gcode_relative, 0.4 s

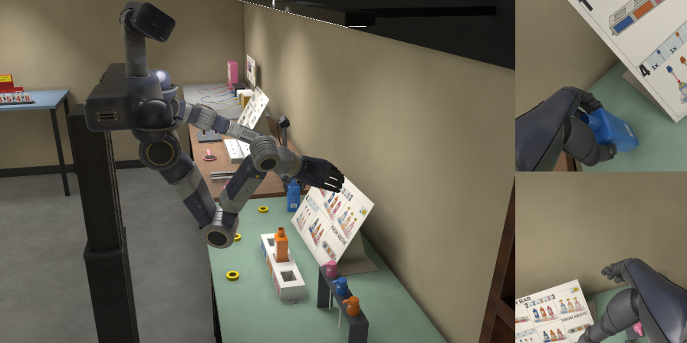R 511 -201 1293, 33 72 -61, 91 -42 0, 96, tips 15 -12 123, 21 106 124, 4 106 125, -13 107 122, -28 104 102. L 616 443 955, 0 0 -100, -99 11 0, 49, tips 15 -14 124, 21 -78 126, 4 -78 126, -13 -70 122, -27 -72 109. Base. Camera 126 -1352 1797, 17 91 -38, 98 -18 -1

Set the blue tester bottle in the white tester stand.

T2 G91 G1 X-5.0 Y-12.4 Z35.6 A-0.1 B0.1 C4.3 S34.6
T2 M100 (thumb) 0.6 -1.2 -0.1
T2 M100 (index) 0.3 -0.7 0.9
T2 M100 (middle) 0.0 -0.9 0.0
